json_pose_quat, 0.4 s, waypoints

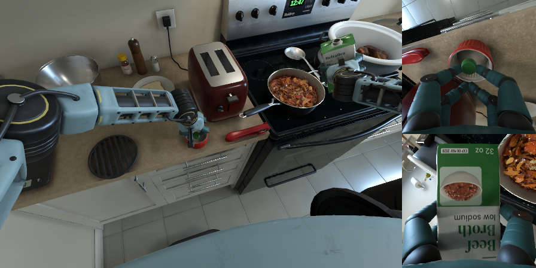R 517 -667 200, 67 -65 -35, 41 72 -56, 79, tips 19 -48 131, 19 47 131, -19 47 131, -19 -49 132. L 494 -120 65, 24 -22 -95, 28 95 -15, 18, tips 18 17 130, 19 -18 130, -19 -5 130, -19 4 130. Camera 122 -27 643, 51 -15 -85, -30 -96 0
{"right": {"position": [0.517, -0.667, 0.200], "rotation": [0.434, 0.054, 0.821, -0.367], "gripper": 0.079, "thumb": [0.019, -0.048, 0.131], "index": [0.019, 0.047, 0.131], "middle": [-0.019, 0.047, 0.131], "ring": [-0.019, -0.049, 0.132]}, "left": {"position": [0.494, -0.120, 0.065], "rotation": [0.137, 0.130, 0.978, -0.092], "gripper": 0.018, "thumb": [0.018, 0.017, 0.130], "index": [0.019, -0.018, 0.130], "middle": [-0.019, -0.005, 0.130], "ring": [-0.019, 0.004, 0.130]}}

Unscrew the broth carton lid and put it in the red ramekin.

{"right": {"position": [0.514, -0.674, 0.200], "rotation": [0.429, 0.053, 0.820, -0.376], "gripper": 0.065, "thumb": [0.019, -0.010, 0.125], "index": [0.019, -0.013, 0.109], "middle": [-0.019, -0.013, 0.108], "ring": [-0.019, 0.011, 0.113]}, "left": {"position": [0.494, -0.118, 0.057], "rotation": [0.141, 0.130, 0.977, -0.093], "gripper": 0.004, "thumb": [0.018, -0.001, 0.123], "index": [0.019, 0.013, 0.114], "middle": [-0.019, 0.021, 0.112], "ring": [-0.019, -0.021, 0.112]}}
